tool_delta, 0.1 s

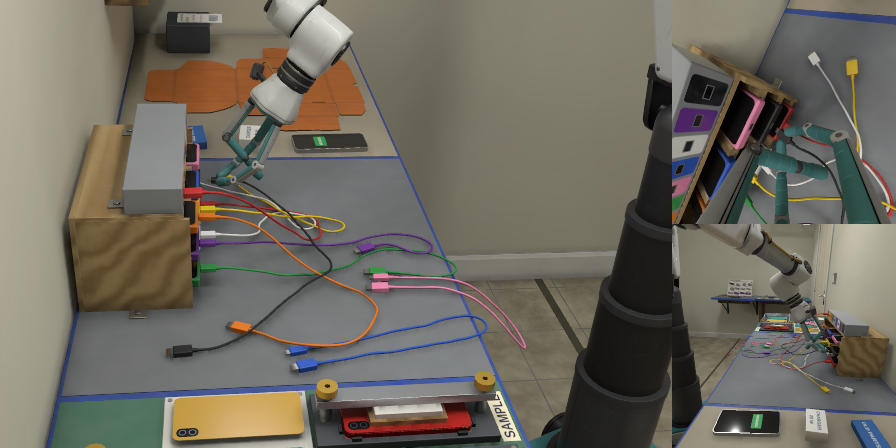R -161 663 1281, -56 82 -8, 82 57 7, 36, tips 0 53 154, 10 2 197, -10 1 197. Base. Camera 1596, 3 50 86, 100 -5 0

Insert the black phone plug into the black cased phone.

R499496503498503495485t500500500i484499495m516499495 B500500500
